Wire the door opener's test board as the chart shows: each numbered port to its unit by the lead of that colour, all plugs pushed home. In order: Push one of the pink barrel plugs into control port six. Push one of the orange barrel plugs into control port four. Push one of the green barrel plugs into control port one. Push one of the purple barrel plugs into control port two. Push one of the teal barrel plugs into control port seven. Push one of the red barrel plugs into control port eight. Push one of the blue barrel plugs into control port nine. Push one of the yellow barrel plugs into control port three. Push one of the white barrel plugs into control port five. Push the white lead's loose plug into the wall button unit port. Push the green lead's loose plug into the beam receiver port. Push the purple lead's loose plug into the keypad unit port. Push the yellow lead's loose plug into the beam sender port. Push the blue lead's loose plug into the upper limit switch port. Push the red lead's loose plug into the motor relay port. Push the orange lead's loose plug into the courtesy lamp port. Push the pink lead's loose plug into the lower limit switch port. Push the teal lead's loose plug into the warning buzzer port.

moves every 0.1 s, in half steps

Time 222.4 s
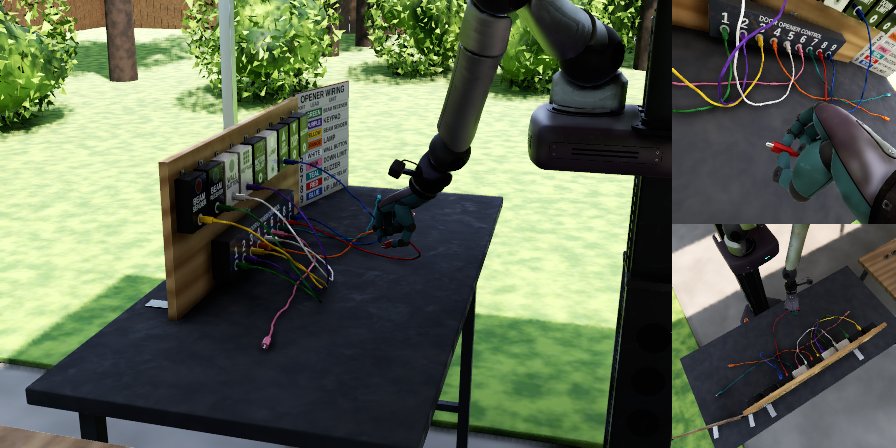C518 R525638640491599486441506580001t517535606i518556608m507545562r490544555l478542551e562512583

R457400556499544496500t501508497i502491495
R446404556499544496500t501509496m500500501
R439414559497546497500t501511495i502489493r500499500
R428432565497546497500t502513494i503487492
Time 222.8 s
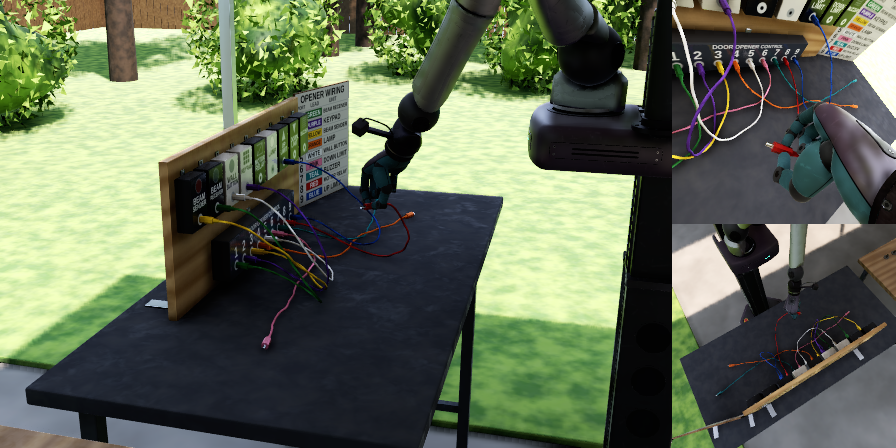C518 R515622650489599487465508593001t516535606i519556608m507545563r490543555l478542550e565498591

R420448572497546497500t502509496i502491495
R414468579497546497500t502508497
R409484583497546499500t501509496i502490494
R404494587497544499500t501511495i501489493e425552545
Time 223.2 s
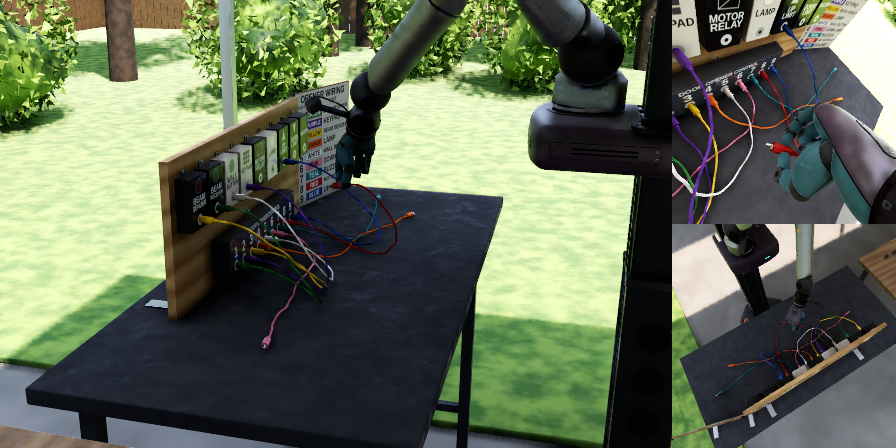C518 R499617663488599489492511599001t516535606i519556608m507545563r490543555l478542550e558500597

R404500587497544499500t502513494i502487492e423560552
R404502587497544499500t502515492i503486490
R407504583498542501500t503516491i504484489
R417506569498534501500t503518490i504483488
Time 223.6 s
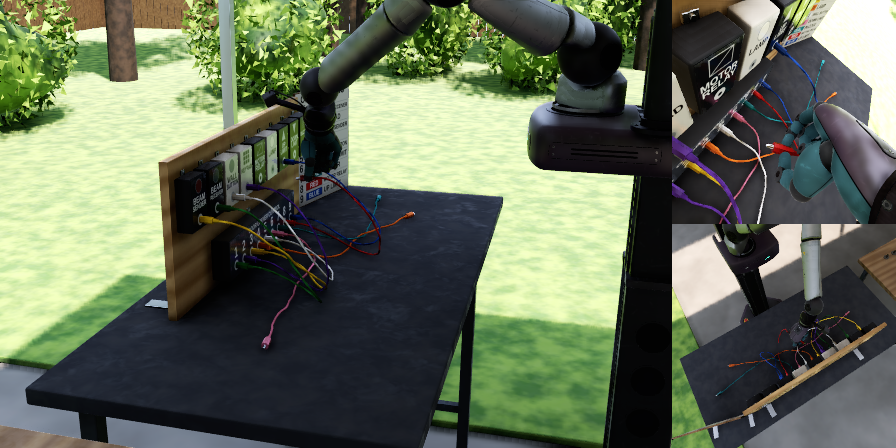C518 R482617678486599491518512598000t515536605i519556608m507545563r490543555l478542550e545511607

R430510552498526501500
R440512535498520501500
R451512523499514503500
R469508514499508503500
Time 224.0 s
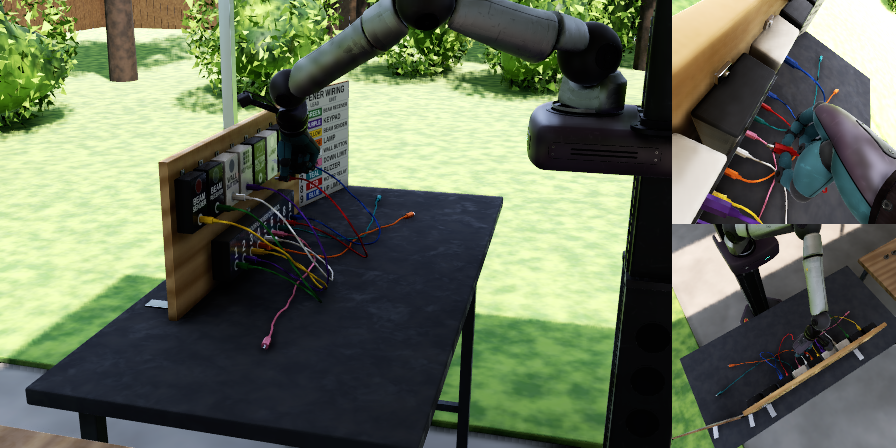C518 R472620684484598492530513595000t515536605i519556608m507545563r490543555l478542550e537521615

hold
Rt503515492i503484490
R503498501500500500500t503511495i503488493m500500499r499501500
Rt502507497i501491495
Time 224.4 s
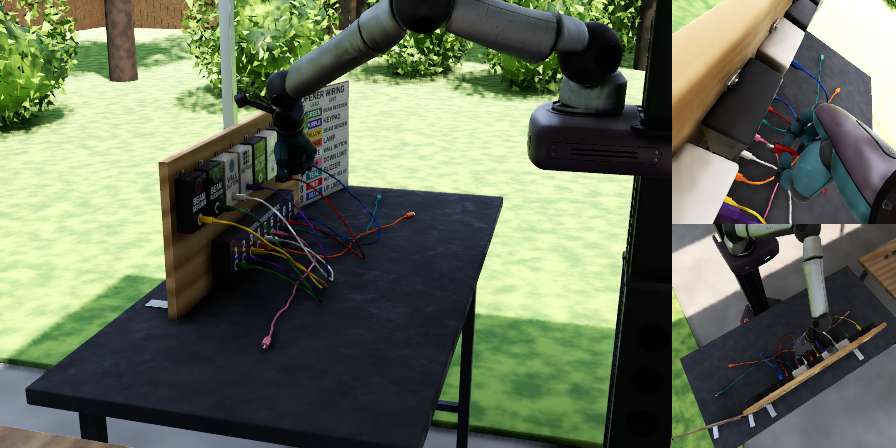C518 R471620684484598492530513594000t515535605i518556608m507545562r490543555l478542550e536522617

hold
hold
Rm500500501
hold
R501498502500504500500
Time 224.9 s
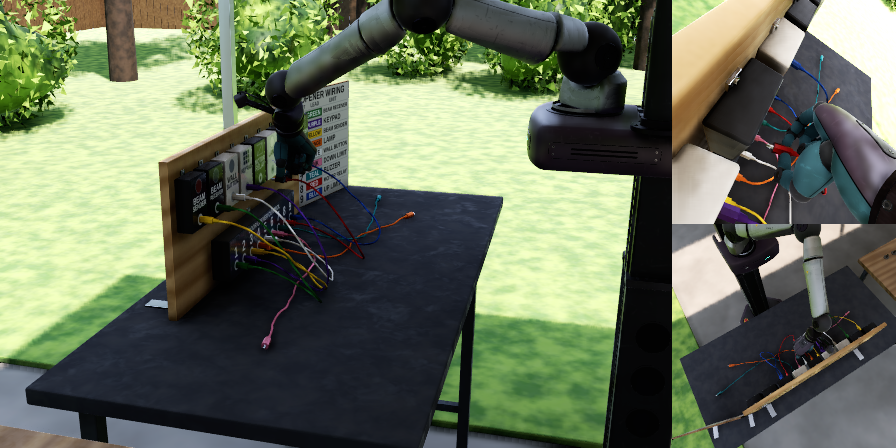C518 R471620685484598492531513594001t515535606i518556608m507545563r490544556l478542551e536523617

R497498503500508500500
R495500504501512502500
R495500504501514502500
R495500504499514503500
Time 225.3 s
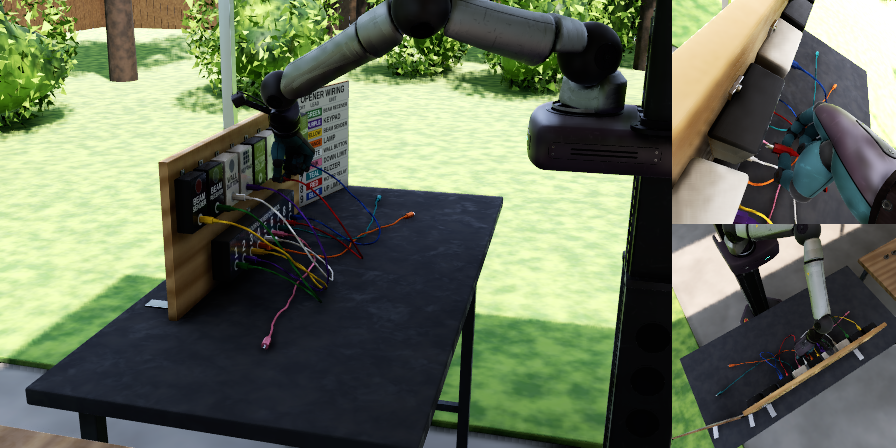C518 R469620685483598493537513592001t515535606i518556608m507545563r490544556l478542551e535525617

R495498504499512503500
hold
hold
R503500503
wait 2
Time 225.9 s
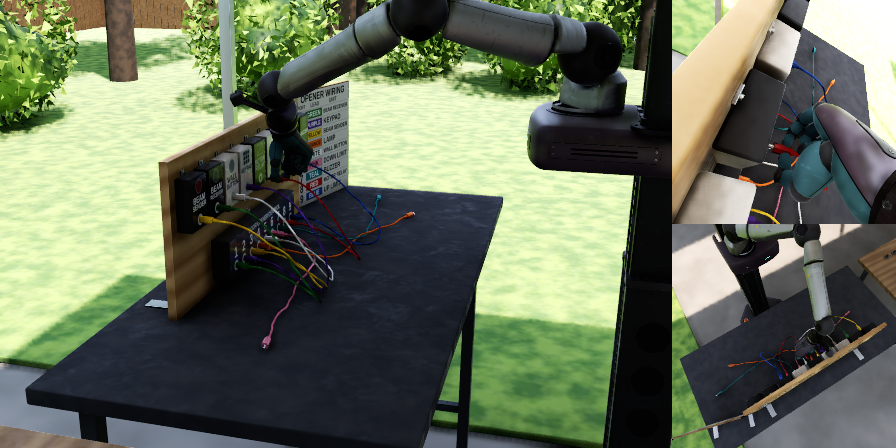C518 R468620685482598493541514590001t515535606i518556608m507545563r490544556l478542551e535526618

R503498501
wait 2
R492498503
R485496506
R483496506
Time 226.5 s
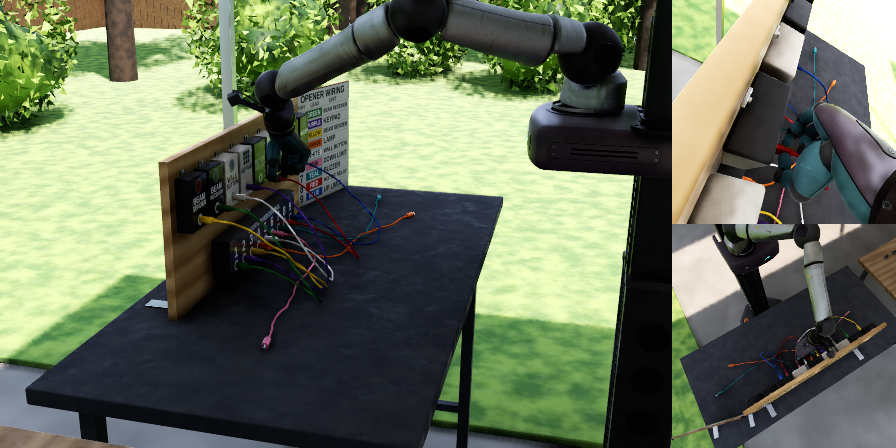C518 R467620686482598493541514590001t515535606i518556608m507545563r490544556l478542551e534526619

R488498507
R489498504
R491498503
R492498501
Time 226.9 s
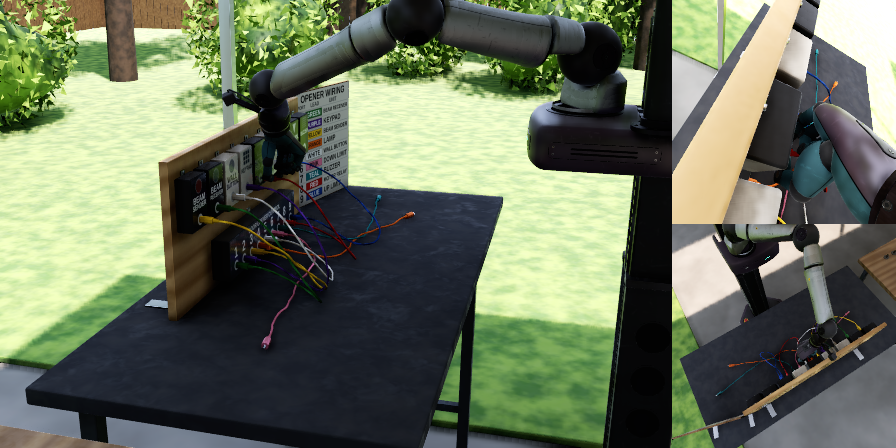C518 R464620686482598493541513590001t515535606i518556608m507545563r490544556l478542551e533528621

R492498501
R491498499t501509495
R491498499t501511494i502489493
R491498499t502513493i503487492
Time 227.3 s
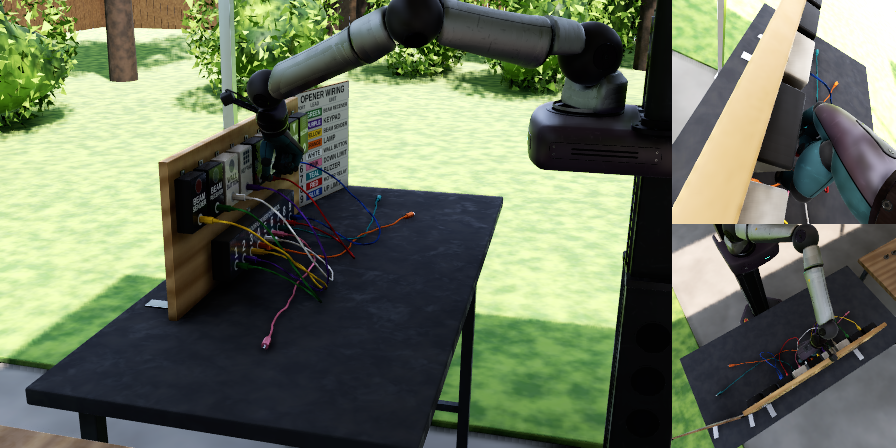C518 R463620686482598494541513590000t514536605i519557608m507545563r490544556l478542551e533529622

R489498500t503514493i503485491
R487496499t504515492i503484489
R487496499t504516491i504482488
R485496499
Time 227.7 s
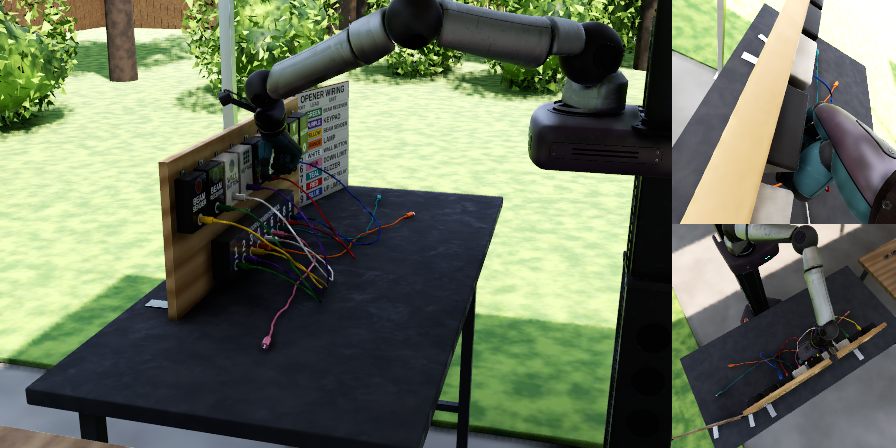C518 R463620687482598494542513590000t513537605i519557608m507545563r490544556l478542551e533530623

R485496499
R485496499
R485496499
hold
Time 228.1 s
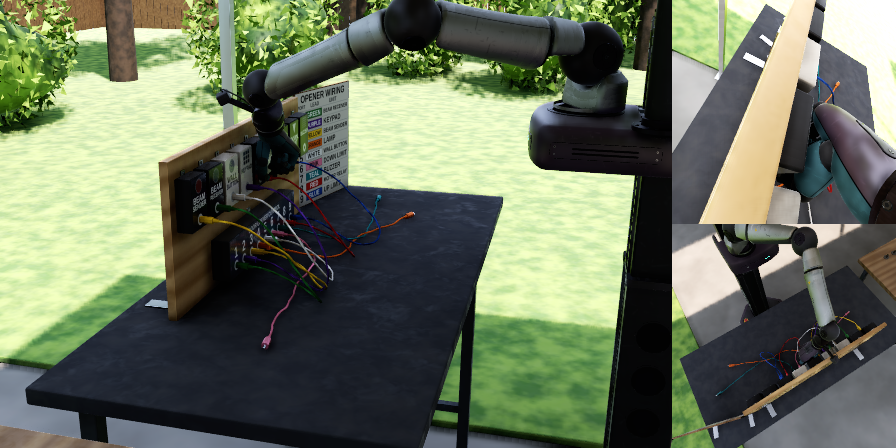C518 R461620687482598494542513590000t513537604i518557608m507545563r490544556l478542551e532531624

hold
hold
hold
R497496499t504511495i503486492
R502498499t501503499i501495498
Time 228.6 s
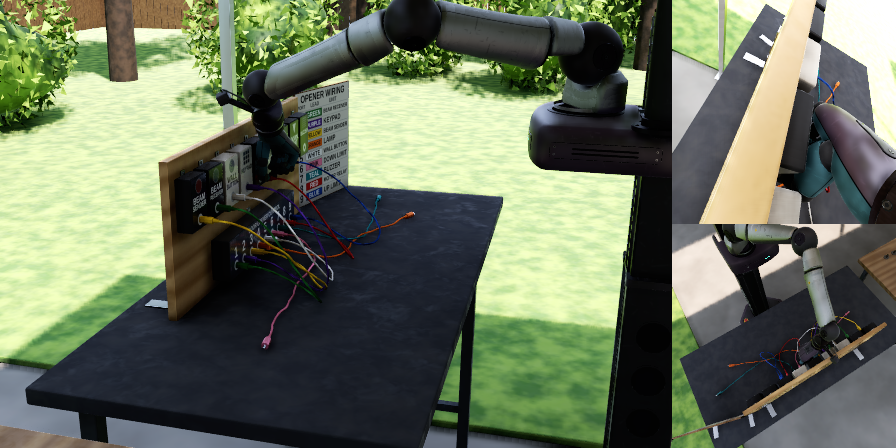C518 R461620687482598494541514590000t513537605i518557608m507545563r490544556l478542551e532531624

Rt500499500i500501500
R504500499t500497500i500503499
R504500500t500495500i499505499
R506496500t502493501i499505499m500499505r500499502l500499501
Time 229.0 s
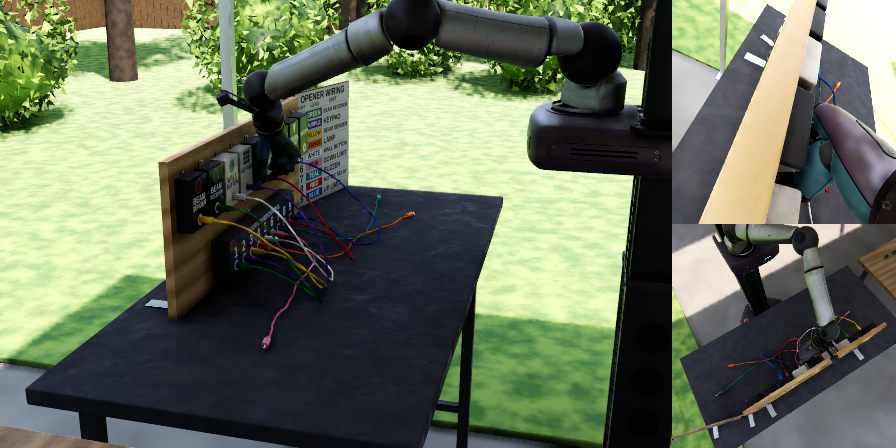C518 R461620687482598493541514590006t513532605i518562608m507545563r490544556l478542551e532530623

R513482500t503497501m500498507r500498504l501498505
R523468498t504499501i500501500m500498508r500499505l500499504
R543456501499496498500m500500506r500499503l501499506
R564456506500492494500m500500504r501497504
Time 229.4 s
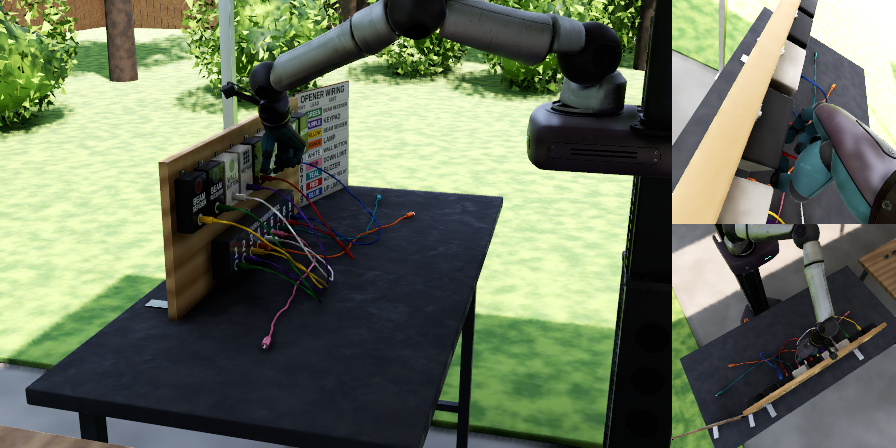C518 R466615686482598493540514591009t517530606i518564608m507543572r490542561l478540556e534525621

R587466523497482486500r500498504l501499504
R604482540497472480500l500500502
R614494554495466476500m500500501r500500502
R618500559497464474500r500500502
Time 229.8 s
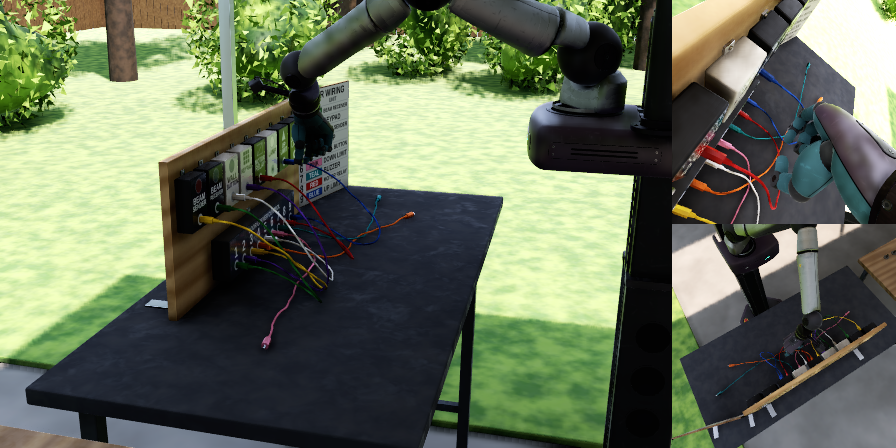C518 R484612693495599489526512596008t517530606i518564608m507543574r490540565l478539559e539513620

R614504560498464473500
R607508563500464472500
R596516569501464474500
R586524577503464473500
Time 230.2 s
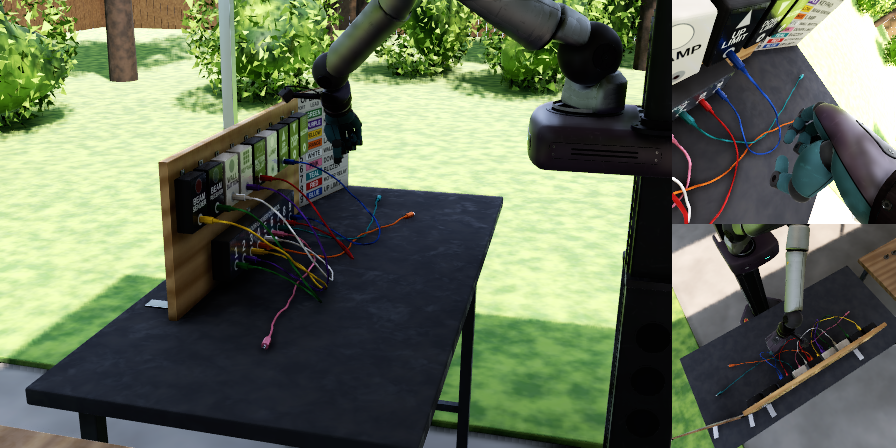C518 R503614704514599490506509599008t517530606i518564608m507543574r490540566l478539559e540507625

R577534580503464473500
R571540582505464475500
R567542584505464475500
R567542584508464476500
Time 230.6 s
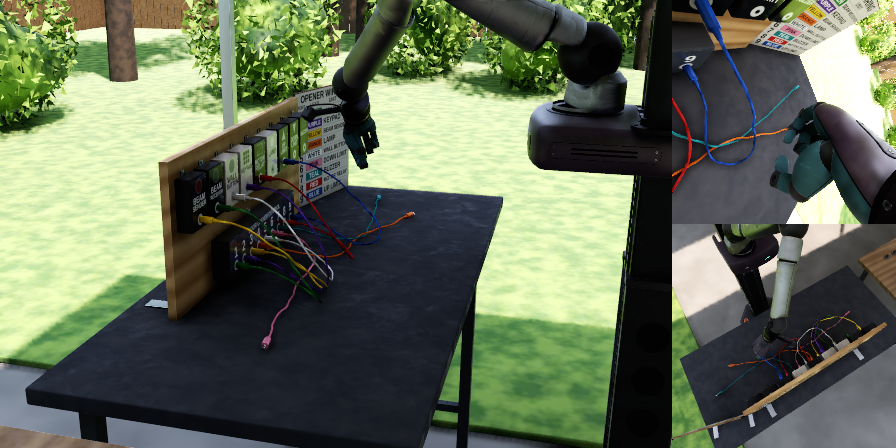C518 R515621718531595497485508599008t517530606i518564608m507543574r490540566l478539559e538509633

R565544585510464475500
R565544585511462477500
R567544584512462476500
R569544583512464476500
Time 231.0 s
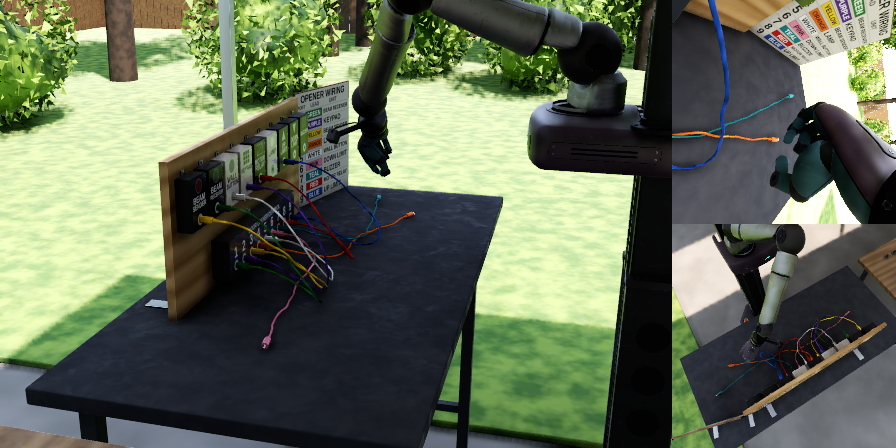C518 R527628734544589512464506593008t517530606i518564608m507543574r490540566l478539559e534516641

R569546583515464477500
R569546583518464479500
R569546583518464480500
R569546583518464480500
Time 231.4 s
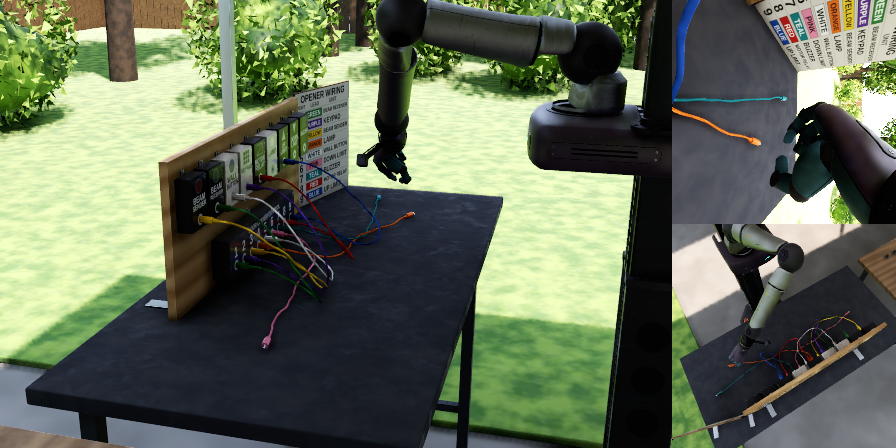C518 R539636749551581530446503584008t517530606i518564608m507543574r490540566l478539559e530531645

R563550579518464480500
R554554572521464482500
R532564558522464483500
R512570543522466485500
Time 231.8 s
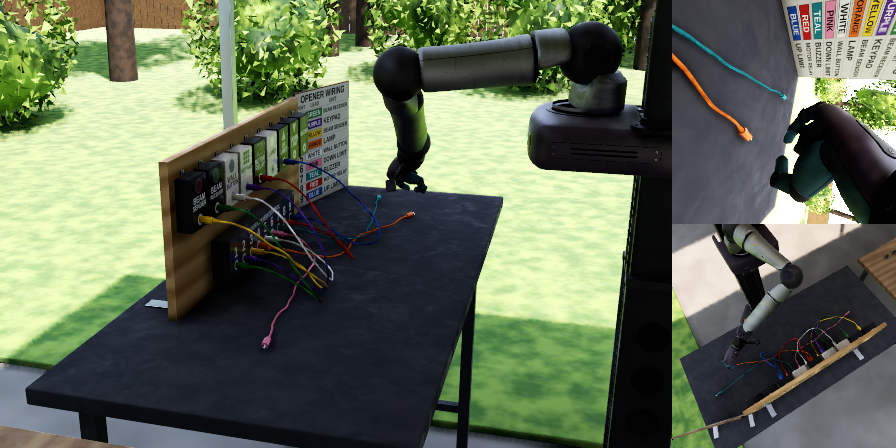C518 R548646762551570550429502571008t517530606i518564608m507543574r490540566l478539559e529556646

R494566524519470489500
R487556511514478493500
R488534502
R496516501504494499500
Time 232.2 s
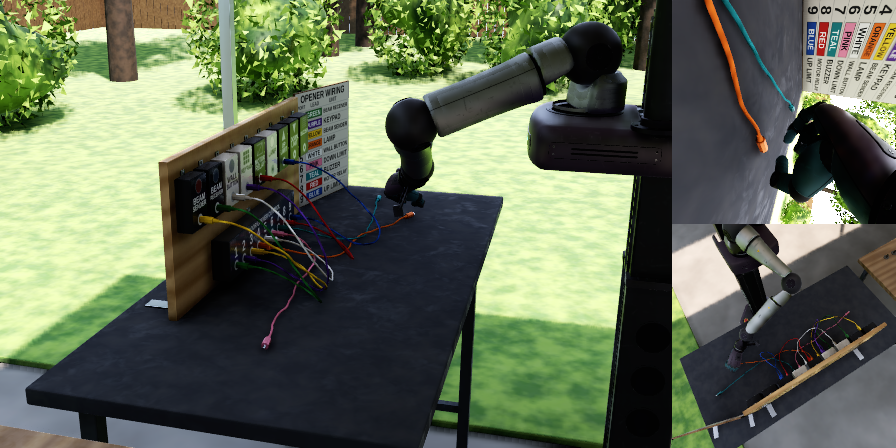C518 R546655764548563561421500562008t517530606i518564608m507543574r490540566l478539559e535579640

hold
hold
hold
hold
Re496490506
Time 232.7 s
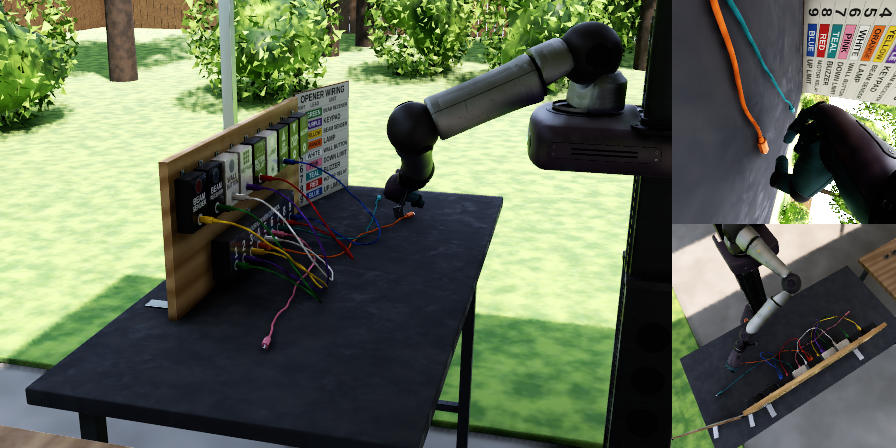C518 R546655764547563562421500561008t517530606i518564608m507543574r490540566l478539559e535581639

Re493482509
Re488474515
Re489472517
R500500500t500498500i499502500e488470519
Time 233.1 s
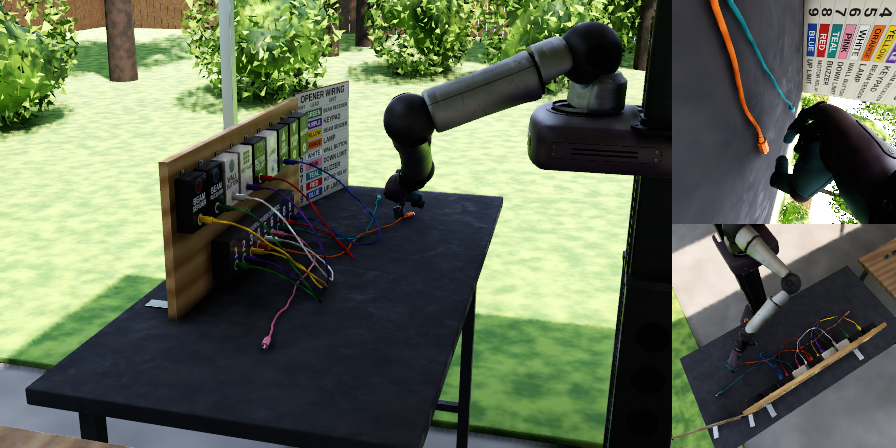C518 R546655764547563562421500561008t517530606i518564608m507543574r490540566l478539559e534577641

R500508500e495486515
R500522500501502502500i500501500e504512505
R502530499e512532498
R502532499e514534497
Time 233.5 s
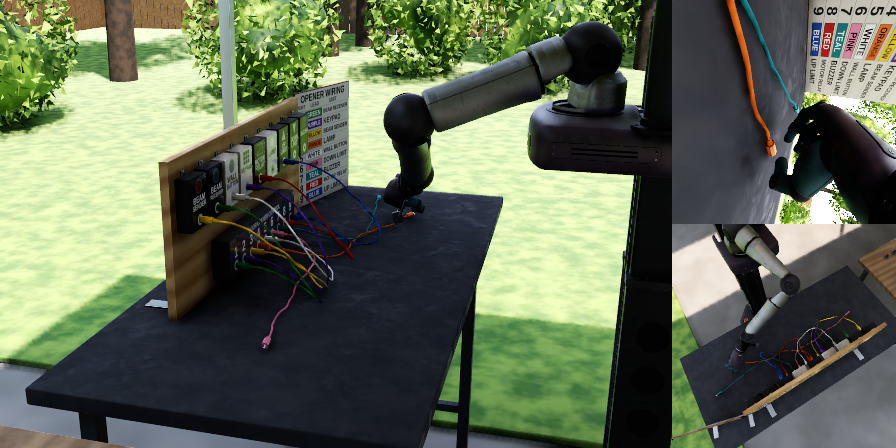C518 R545659764548563561421499562011t517528606i518565608m507543574r490540566l478539559e534577643

R502528499
R500526500
R502520499
hold
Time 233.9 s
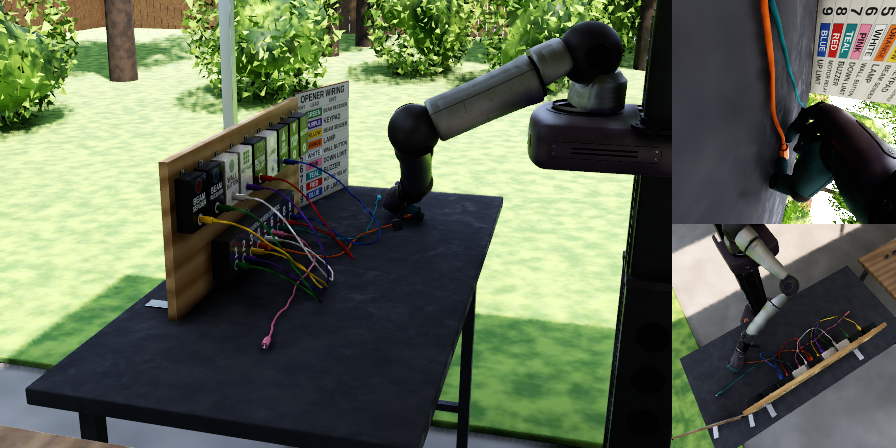C518 R545663764548563561421499562011t517528606i518565608m507543574r490540566l478539559e536582642

R502504499
hold
Rt501500501
Rt501502501i500498500
Rt501504500i501495500
Rt501505500
Ri501495500
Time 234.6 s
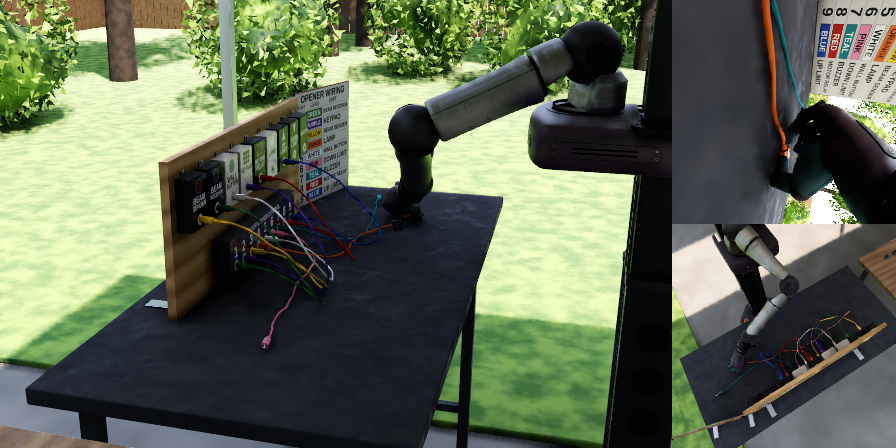C518 R545663764547563561421499562006t517531606i518562608m507543574r490540566l478539559e536582642

Ri500495500
Rt500502500i500495500
Rt500497500i500495500
Rt500499500i500499500
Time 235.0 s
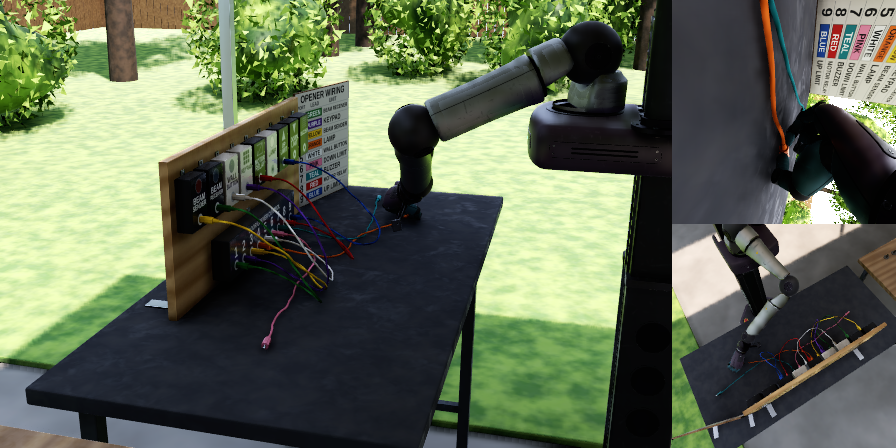C518 R545663764547563562421499562003t517533606i518559608m507543574r490540566l478539559e536582642

Rt501507497i501493496m500500498r500501498l501500499
Rt502515493i503487492m500500497r500500497l501500497
Rt503518490i504484489m500500497r500500497
Rm500500497r500500497l501500497
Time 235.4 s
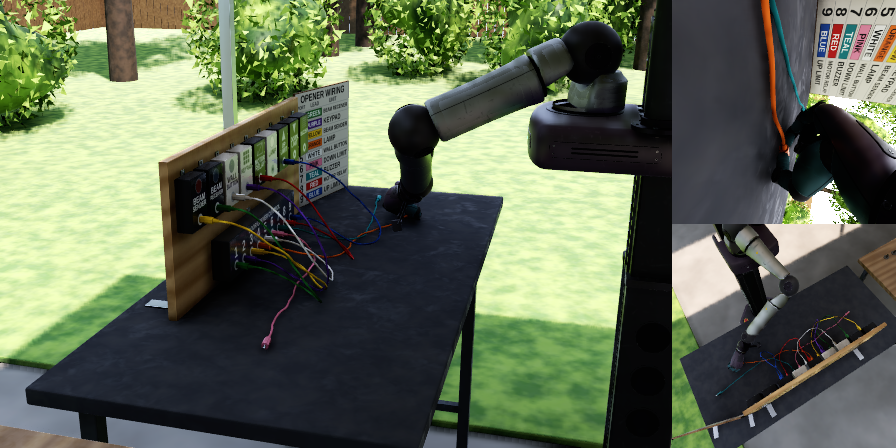C518 R545663764547563561421499562001t517534606i518558607m507543571r490540563l479539557e536582642

Ri504483490m500500497r500500497
Rm500500497r500500497l500500498
Ri504483489m500500497r500500497l500500498
hold
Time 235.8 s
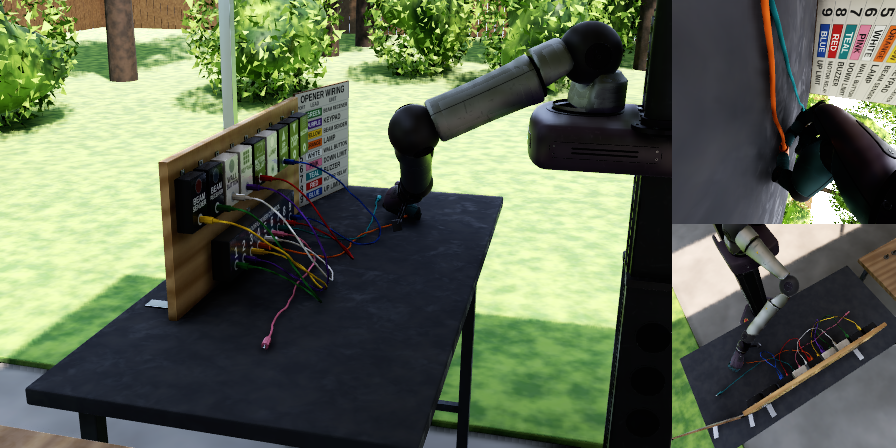C518 R545663764547563561421499562001t517535606i518558608m507543568r490540560l479540554e536582642

Rm500500497r500501498l500501498
R504492500500496500500
R504478500500490500500
R510466492500484500500m500501498r500501498l500501498
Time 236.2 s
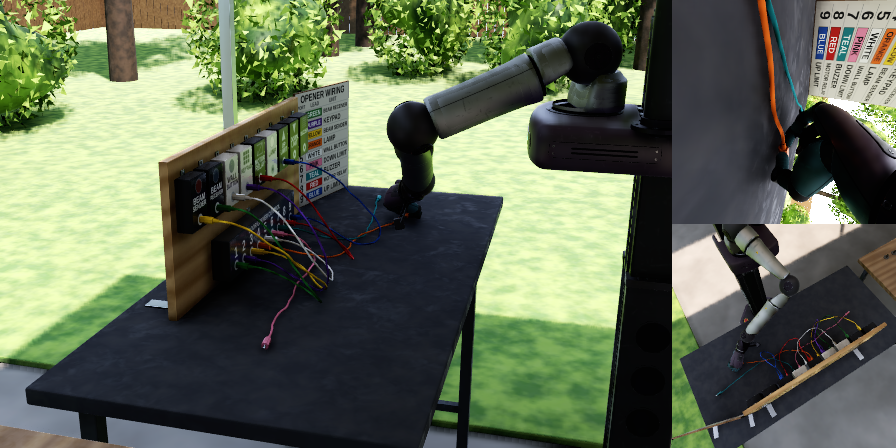C518 R545661764545563563419499559001t518534606i518557608m507543565r490540558l479541552e536581643

R516462479500480500500t501512493i503487492
R526464450500476500500t500508496i502492496m500501498
R539468421500472500500t500507496m500501499r499501499l500501499
R549470396500468500500r499502499
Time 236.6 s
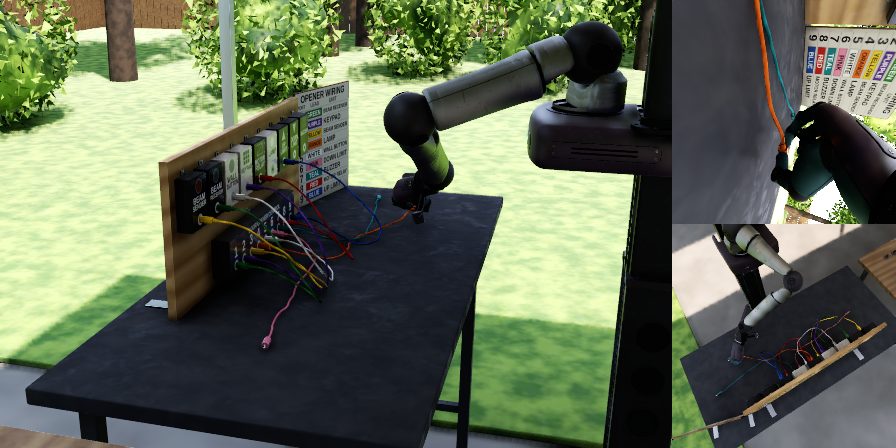C518 R549655755535563569411499546002t518534606i519557608m507545563r490542556l478542550e534576638

R555470384498464501500t500510495i501490494
R549472379498460501500t500512494i501488493
R540474378498458501500t501514493i502487492l500500501e521508424
R523476385498456501500t501515491i503485490e519504435
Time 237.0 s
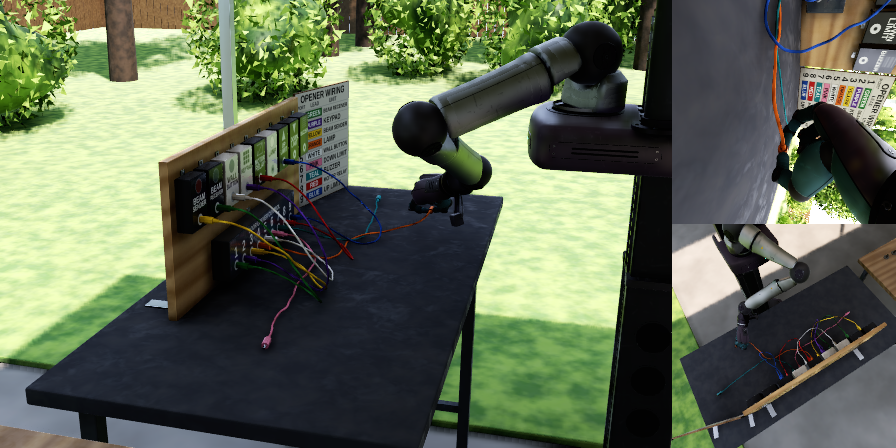C518 R556650734518563575403499523001t517535606i521557608m507545563r490543555l478542551e537577623

R507478393498454501500t502517490i501484489e515498449
R492476405500452500500e506488470
R482472417500452500500
R471460432498454501500i503483488
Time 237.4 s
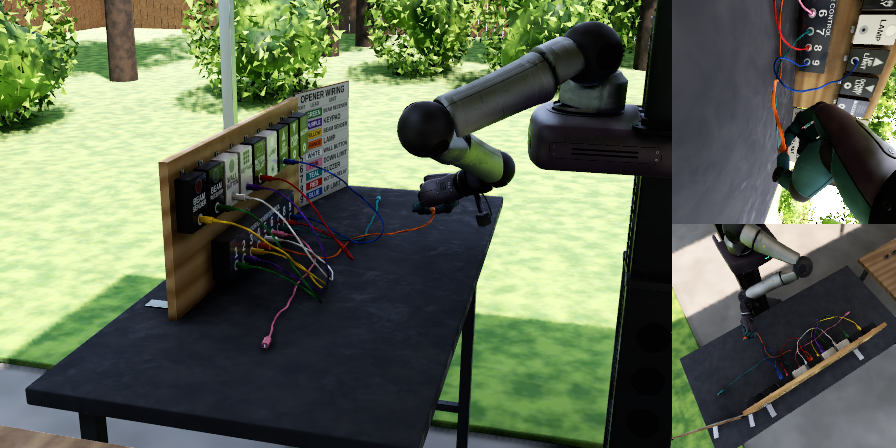C518 R553645717496563577400500495002t517535606i519557608m507545563r490543556l478542551e539576615

R461448446498454501500
R451430460498454501500
R443418474498452501500
R439408484498452501500
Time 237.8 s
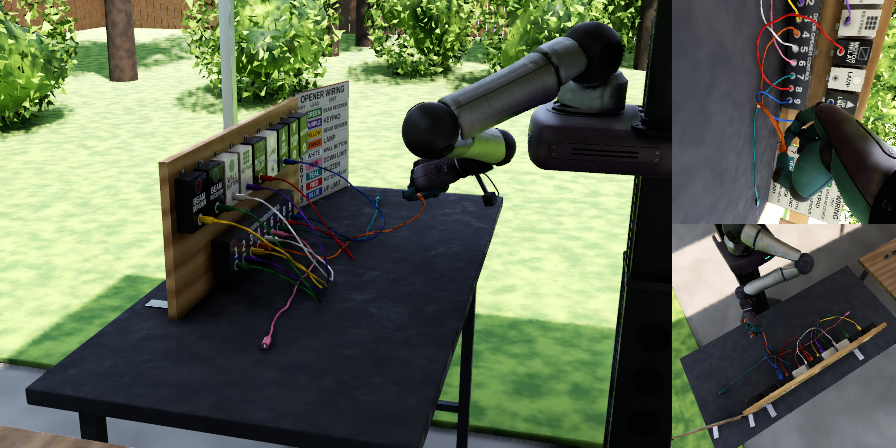C518 R544633710475564573405500468002t517535606i519557608m507545563r490543556l478542551e540576611

R434406490498452501500
R427414493500454500500e497510520
R419424494500454500500e496514525
R407442492500454500500e496510529
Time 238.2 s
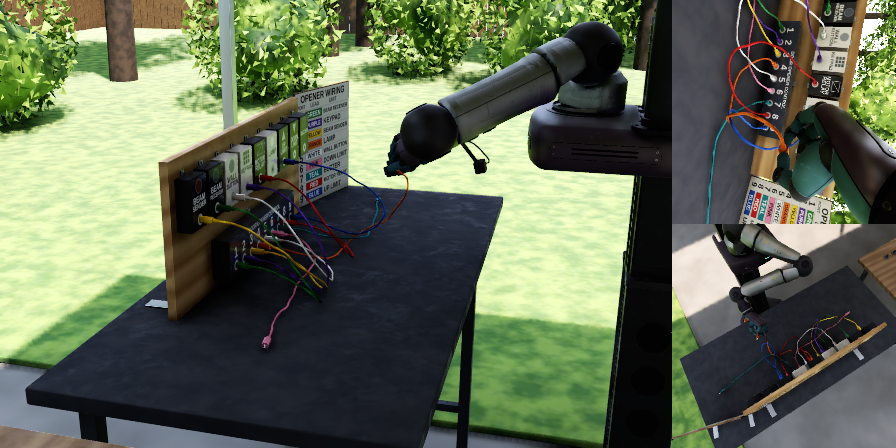C518 R529619708456564563418500443002t517535606i519557608m507545563r490543556l478542551e540577613

R398458491498452501500e492508531
R390476490498452501500e490506531
R381490489498452501500t504517490e491506533
R376498488500454500500t504515491i503485490l501500500e490504536
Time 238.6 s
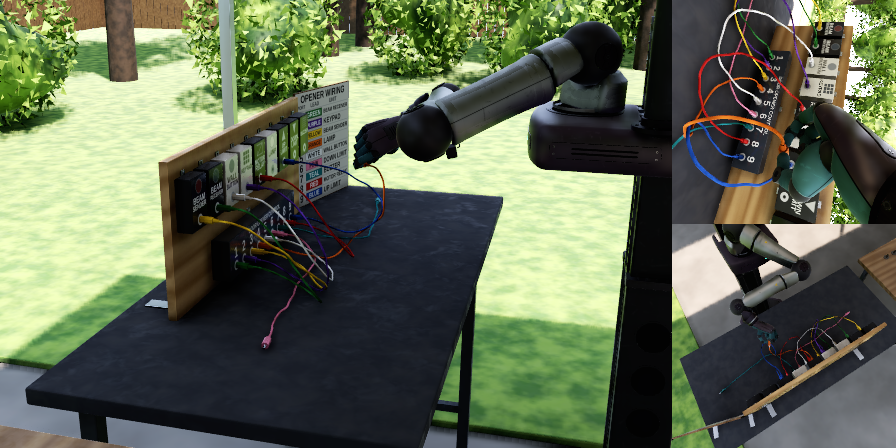C518 R509615706440565547438500422002t517535606i519557608m507545563r490543556l478542551e538578619

R374502487500454500500t503514492e488500543
R376502488500454500500t503516490i503484489e486498548
R376502488499454503500t502518489e485496557
R389504494499460503500e486494554
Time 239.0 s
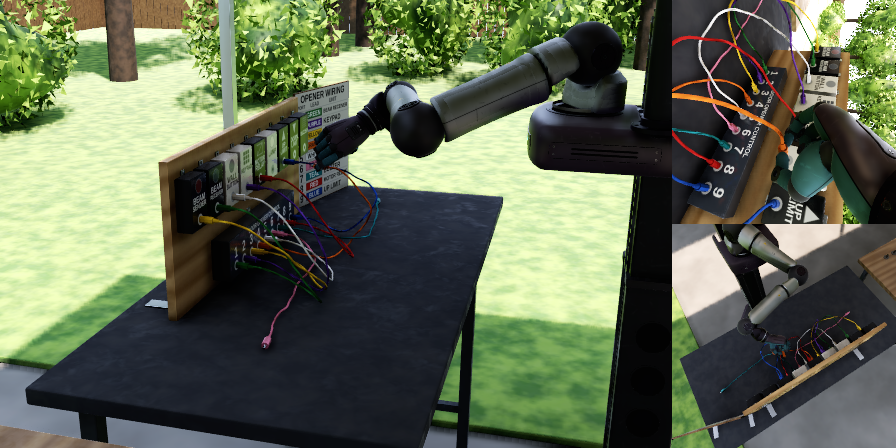C518 R486616703430565529461500408002t518534606i519557608m507545563r490543556l478542551e536578626

R406506499499468503500i503483488e489494555
R426510506501476502500
R441512509500482500500
R460510508
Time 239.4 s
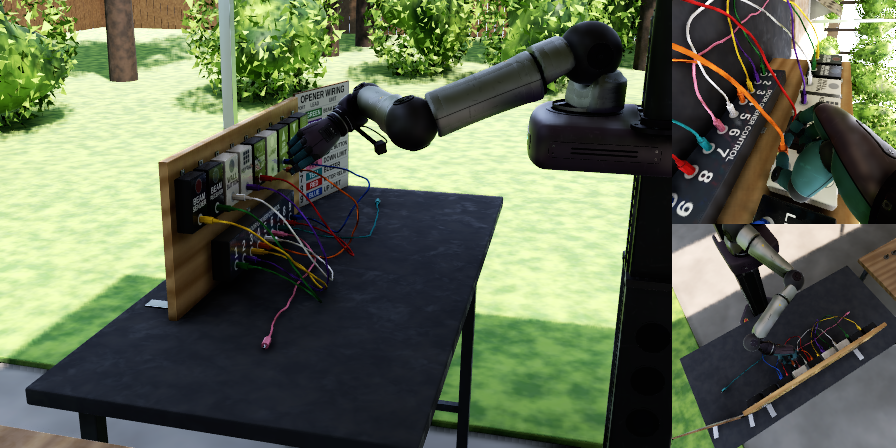C518 R472618703427566518475499403002t518534606i519557608m507545563r490543556l478542551e534577636

Rt502517490i503484489
Rt501512493i502488492
R503498501501500502500t501508496i501492495m500500499l500500499
Rt501507496
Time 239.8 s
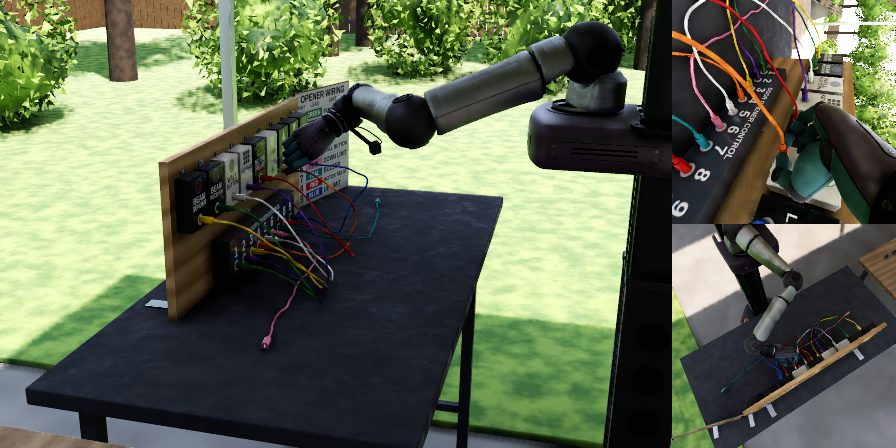C518 R471618704426565518476500403002t518534606i518557608m507545562r490543555l478542550e534577638

hold
Rm500500501l501500500
R496500501501498502500
R491500503501496502500
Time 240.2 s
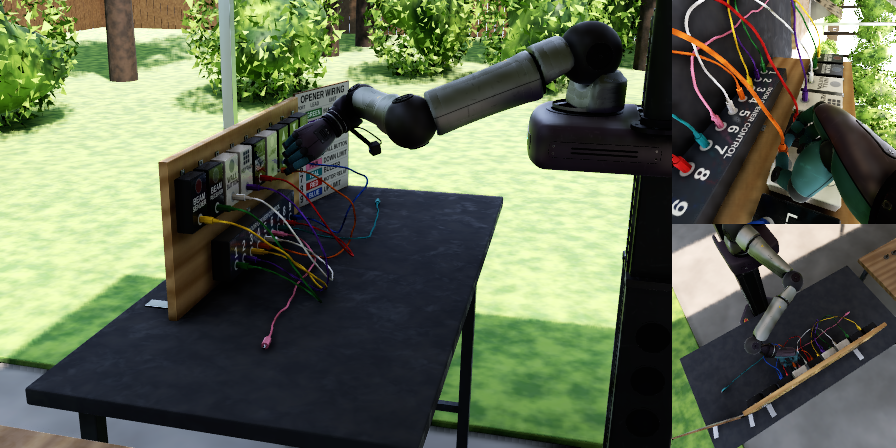C518 R470618704426565518477500403002t518534606i518557608m507545563r490543555l478542550e534577638

R487498505
R489498506
R491498503500498500500
R491498503
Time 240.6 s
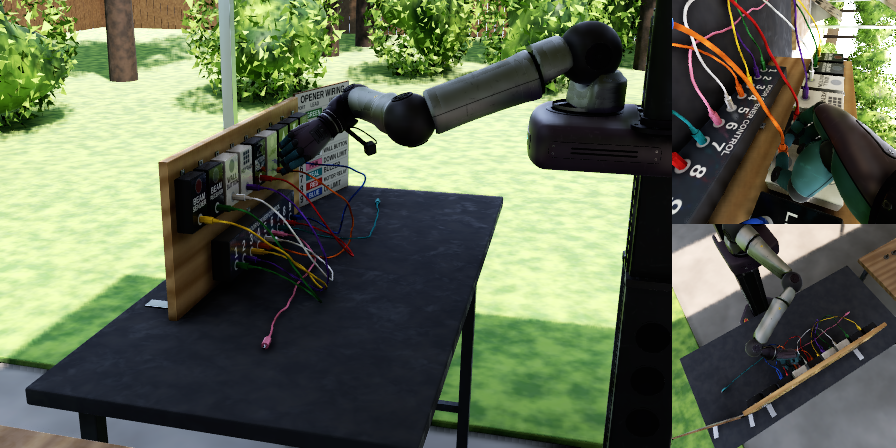C518 R468618705425565516478500402002t518534606i518557608m507545563r490543555l478542550e534577640

R491498503
R492498503
R492498503t500509495i502491495
R492498501t500511494i502489494l500499501
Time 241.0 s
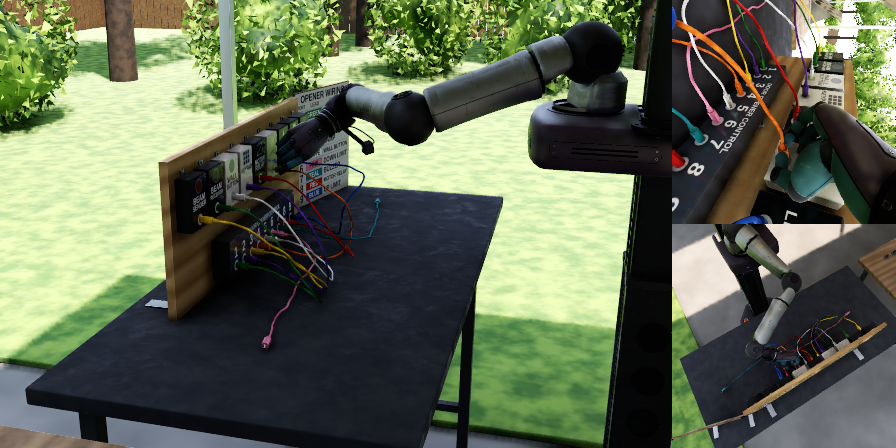C518 R467618705425565516479500402002t519534606i519557608m507545563r490543555l478542550e534576641

R490498502t500513494i503488493
R490498502t500515492i503486491
R488498502t500516491i503485490
R486498503t500517490i504484489
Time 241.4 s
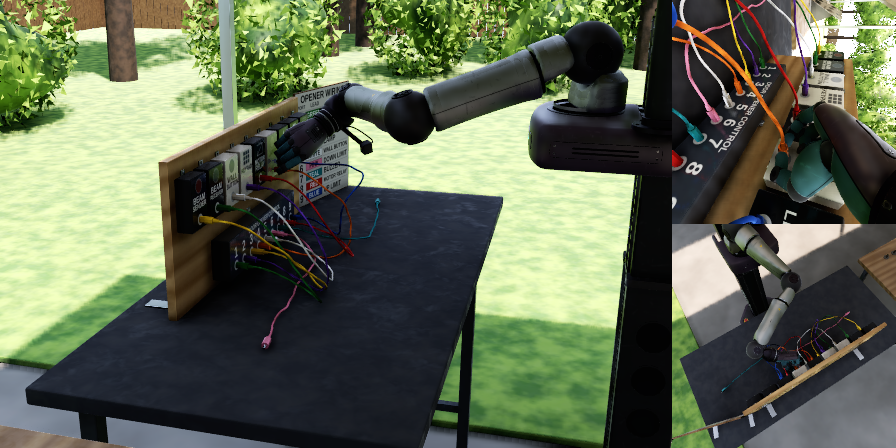C518 R466618705426565516479500402002t519534606i519557607m507545563r490543555l478541551e534576641

R486500503i503484490
R486500503
R488500502
R488498502
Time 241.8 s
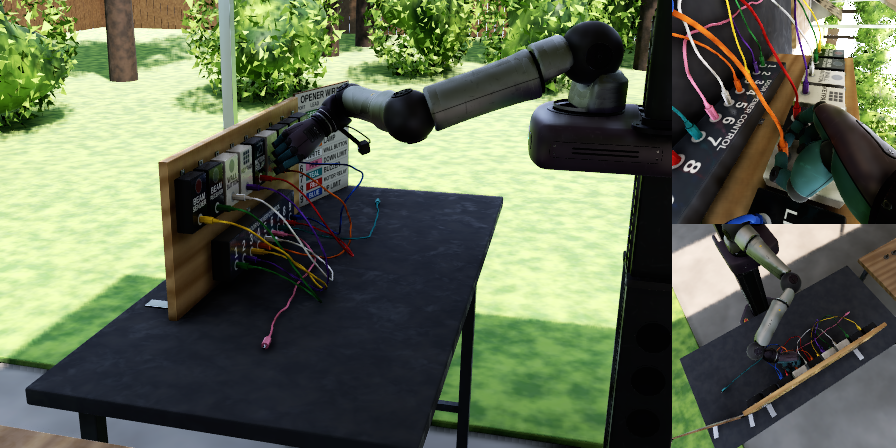C518 R465618705426565516478500402002t520534606i519557607m507545563r490543555l478541551e533575642

hold
hold
hold
hold
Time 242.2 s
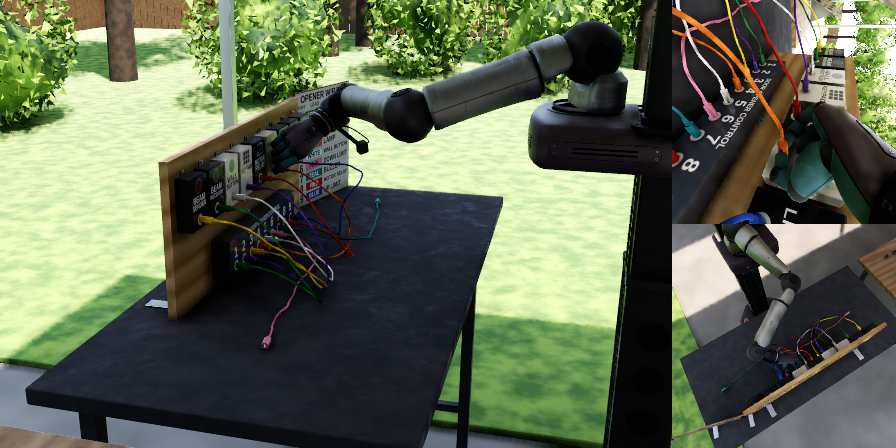C518 R464618706425565516478500402002t520534606i519557607m507545563r490543555l478541551e533575643

hold
hold
hold
hold
R500500500t499515492i503486492
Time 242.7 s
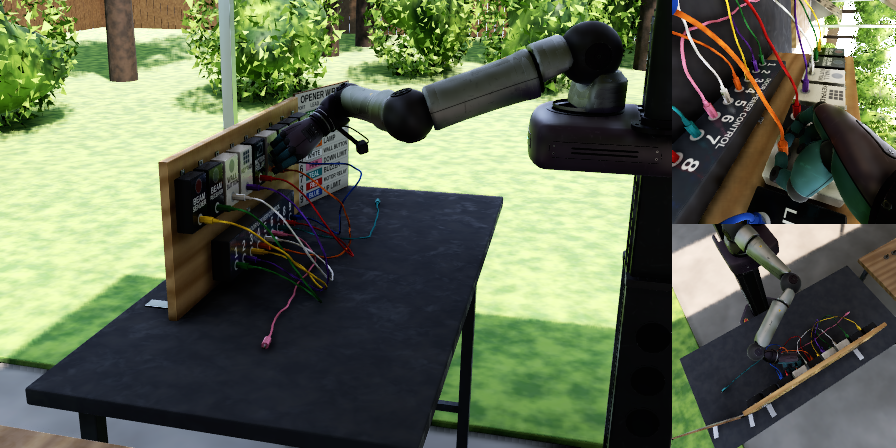C518 R464618706425565516478500402002t520534606i519557607m507545563r490543555l478541551e533575643

R502500499t499507497i501494497
Rt500499500i500501500
R503500501t500497500i500503500
Rt500495500i500504500
